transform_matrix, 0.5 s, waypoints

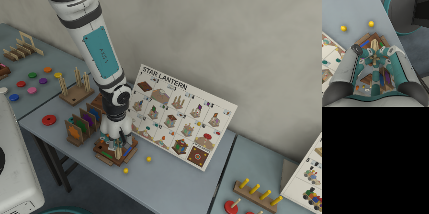R 411 46 124, 0 1 -100, -42 91 1, 11, tips 0 -16 144, 13 -3 142, 6 11 143, -6 11 143, -13 -3 143. Base. Camera 214 -346 755, 50 51 -70, 80 -59 13
matrix: -0.908 -0.418 -0.002 0.411 -0.418 0.908 0.009 0.046 -0.002 0.008 -1.000 0.124; gripper: 0.011; thumb: 0.000 -0.016 0.144; index: 0.013 -0.003 0.142; middle: 0.006 0.011 0.143; ring: -0.006 0.011 0.143; little: -0.013 -0.003 0.143
base: 0.000 0.000 0.000

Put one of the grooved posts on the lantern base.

matrix: -0.908 -0.418 -0.002 0.412 -0.418 0.908 0.009 0.046 -0.002 0.009 -1.000 0.111; gripper: 0.028; thumb: 0.000 0.019 0.113; index: -0.027 0.004 0.101; middle: -0.006 -0.022 0.113; ring: 0.007 -0.022 0.112; little: 0.028 0.003 0.102
